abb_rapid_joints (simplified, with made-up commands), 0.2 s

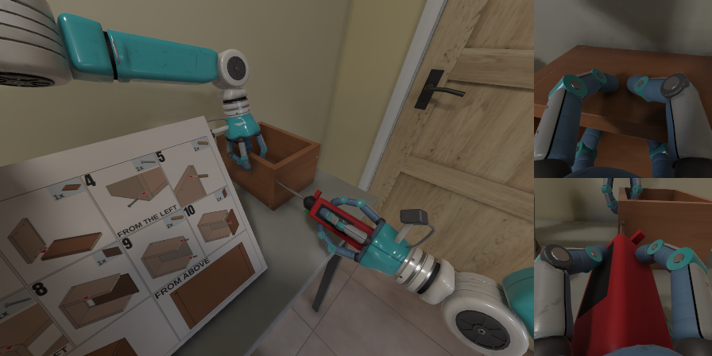R joints 60 26 -122 80 -86 -60 -65, 432 -8 94, 48 88 1, 64 -34 -68, 35, tips 0 -25 122, 23 0 123, 0 23 123, -25 0 122. L joints 60 33 -61 58 83 -78 -42, 542 202 100, -10 -21 -97, -31 94 -17, 19, tips 0 14 122, 15 0 122, 0 -18 123, -18 0 123. Torso joints 580. Base. Head 18 37. Camera 159 28 368, 76 25 -60, 32 -95 0
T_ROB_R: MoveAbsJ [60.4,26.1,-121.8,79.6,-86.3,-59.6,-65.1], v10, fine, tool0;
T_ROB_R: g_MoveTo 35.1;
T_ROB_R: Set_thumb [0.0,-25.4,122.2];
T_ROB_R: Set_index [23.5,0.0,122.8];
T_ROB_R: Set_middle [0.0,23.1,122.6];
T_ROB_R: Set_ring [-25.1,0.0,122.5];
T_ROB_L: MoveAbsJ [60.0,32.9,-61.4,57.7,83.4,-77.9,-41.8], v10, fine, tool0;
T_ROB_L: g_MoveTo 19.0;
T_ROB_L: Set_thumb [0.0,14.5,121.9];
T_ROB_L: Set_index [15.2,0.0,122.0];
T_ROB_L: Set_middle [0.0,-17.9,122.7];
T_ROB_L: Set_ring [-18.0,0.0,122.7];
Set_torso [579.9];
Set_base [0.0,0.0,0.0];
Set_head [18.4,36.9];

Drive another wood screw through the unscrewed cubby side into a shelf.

T_ROB_R: MoveAbsJ [61.1,24.4,-120.9,78.5,-85.4,-58.2,-63.9], v50, fine, tool0;
T_ROB_R: g_MoveTo 20.2;
T_ROB_R: Set_thumb [0.0,1.7,107.2];
T_ROB_R: Set_index [-14.6,0.0,96.8];
T_ROB_R: Set_middle [0.0,-13.8,96.7];
T_ROB_R: Set_ring [12.8,0.0,97.6];
T_ROB_L: MoveAbsJ [59.8,32.2,-61.3,59.1,84.2,-77.8,-41.2], v80, fine, tool0;
T_ROB_L: g_MoveTo 4.1;
T_ROB_L: Set_thumb [0.0,-10.6,103.9];
T_ROB_L: Set_index [-18.6,-1.0,94.3];
T_ROB_L: Set_middle [-2.0,19.2,93.7];
T_ROB_L: Set_ring [19.1,-1.0,94.5];
Set_base [-0.2,0.0,0.0];
